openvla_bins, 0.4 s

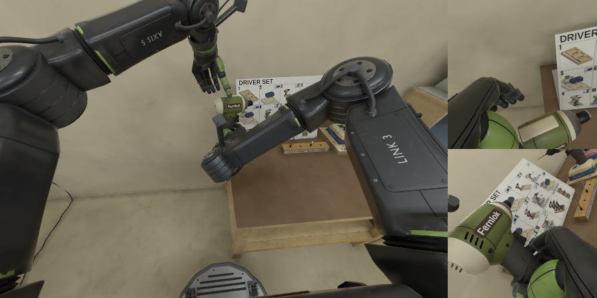R 7 -80 553, -39 -43 82, 92 -21 33, 14, tips 14 29 122, 19 64 124, 2 52 125, -12 54 121, -29 88 110. L -7 -188 487, 38 70 61, 41 47 -78, 88, tips 15 5 125, 21 -96 126, 4 -99 125, -12 -99 122, -27 -95 107. Base. Camera 539, 0 -70 -71

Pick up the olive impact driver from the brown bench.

128 128 128 128 128 128 0 128 128 128 128 128 128 128 128 128 128 128 128 127 129 128 143 152 142 125 122 130 209 128 123 129 128 129 128 128 130 128 128 131 128 128 128 128 128 128 128
